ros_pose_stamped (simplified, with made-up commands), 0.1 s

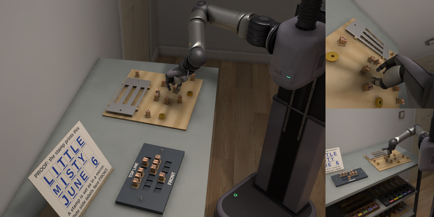R 348 -337 74, 0 0 -100, 23 -97 0, 10, tips 13 23 104, 13 56 105, 6 36 62, -8 34 56. Base. Camera 1190 598 935, -51 -61 -61, -77 64 0
pose: {position: {x: 0.3482, y: -0.3369, z: 0.0736}, orientation: {x: 0.993, y: 0.117, z: -0.002, w: 0.001}}
gripper: {position: 0.0104}
thumb: {thumb_x: 0.0127, thumb_y: 0.0232, thumb_z: 0.1040}
index: {index_x: 0.0127, index_y: 0.0560, index_z: 0.1053}
middle: {middle_x: 0.0055, middle_y: 0.0364, middle_z: 0.0622}
ring: {ring_x: -0.0081, ring_y: 0.0341, ring_z: 0.0556}
base: {forward: 0.0000, left: 0.0000, turn_left: 0.000}

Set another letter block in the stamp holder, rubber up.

pose: {position: {x: 0.3496, y: -0.3360, z: 0.0736}, orientation: {x: 0.993, y: 0.117, z: -0.001, w: 0.001}}
gripper: {position: 0.0111}
thumb: {thumb_x: 0.0129, thumb_y: 0.0237, thumb_z: 0.1040}
index: {index_x: 0.0125, index_y: 0.0555, index_z: 0.1053}
ring: {ring_x: -0.0083, ring_y: 0.0343, ring_z: 0.0556}
base: {forward: -0.0041, left: -0.0039, turn_left: 0.000}
